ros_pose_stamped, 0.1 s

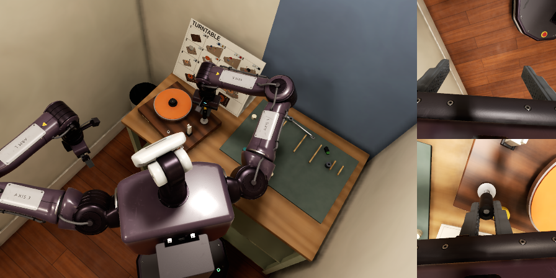R 519 -204 125, 0 0 -100, 50 86 0, 19. L 384 302 188, 0 0 -100, -94 -34 0, 110. Base. Camera -205 13 1293, 45 -15 -88, -22 -97 6
right_pose: {position: {x: 0.5188, y: -0.2043, z: 0.1251}, orientation: {x: -0.260, y: -0.966, z: 0.000, w: 0.000}}
right_gripper: {position: 0.0195}
left_pose: {position: {x: 0.3843, y: 0.3017, z: 0.1881}, orientation: {x: 0.820, y: -0.573, z: 0.001, w: 0.000}}
left_gripper: {position: 0.1100}
base: {forward: 0.0000, left: 0.0000, turn_left: 0.000}

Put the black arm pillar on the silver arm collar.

right_pose: {position: {x: 0.5186, y: -0.2041, z: 0.1045}, orientation: {x: -0.260, y: -0.966, z: -0.002, w: -0.001}}
right_gripper: {position: 0.0107}
left_pose: {position: {x: 0.3841, y: 0.3014, z: 0.1882}, orientation: {x: 0.820, y: -0.573, z: 0.001, w: 0.000}}
base: {forward: 0.0000, left: -0.0001, turn_left: 0.000}
